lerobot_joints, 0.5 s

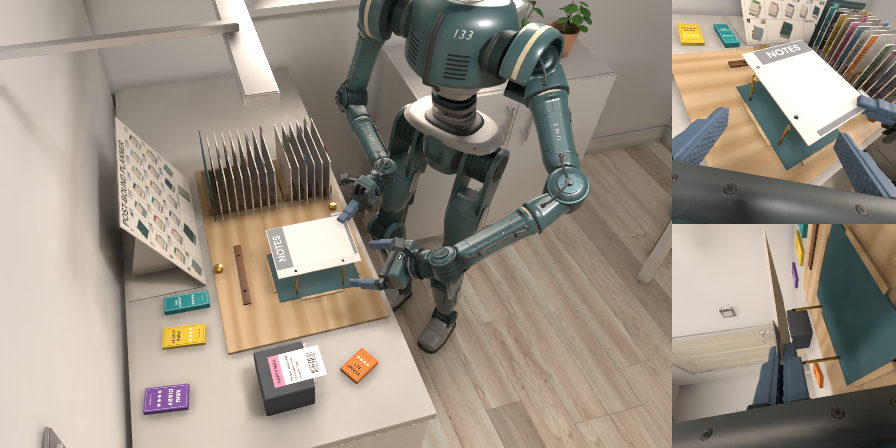R joints 6 15 -61 94 -75 -53 -3, 451 -10 115, 99 12 -9, -7 -12 -99, 3. L joints 56 46 -80 72 143 -43 93, 548 146 149, 24 -85 -46, -95 -30 7, 110. Torso joints 491. Base. Camera 1266 677 1199, -53 -46 -72, -67 74 2
{"right_j1.pos": 6.4, "right_j2.pos": 14.5, "right_j3.pos": -61.1, "right_j4.pos": 93.5, "right_j5.pos": -75.4, "right_j6.pos": -52.7, "right_j7.pos": -2.9, "right_grip.pos": 2, "left_j1.pos": 55.9, "left_j2.pos": 45.5, "left_j3.pos": -79.9, "left_j4.pos": 71.9, "left_j5.pos": 143.1, "left_j6.pos": -42.8, "left_j7.pos": 92.9, "left_grip.pos": 100, "t1.pos": 490.9, "forward.pos": 0.0, "left.pos": 0.0, "turn_left.pos": 0.0}

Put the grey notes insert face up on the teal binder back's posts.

{"right_j1.pos": 7.1, "right_j2.pos": 12.6, "right_j3.pos": -62.0, "right_j4.pos": 88.9, "right_j5.pos": -79.5, "right_j6.pos": -53.4, "right_j7.pos": 2.5, "right_grip.pos": 0, "left_j1.pos": 55.9, "left_j2.pos": 45.5, "left_j3.pos": -79.9, "left_j4.pos": 71.9, "left_j5.pos": 143.1, "left_j6.pos": -42.8, "left_j7.pos": 92.9, "left_grip.pos": 100, "t1.pos": 490.9, "forward.pos": 0.1, "left.pos": -0.1, "turn_left.pos": 0.0}
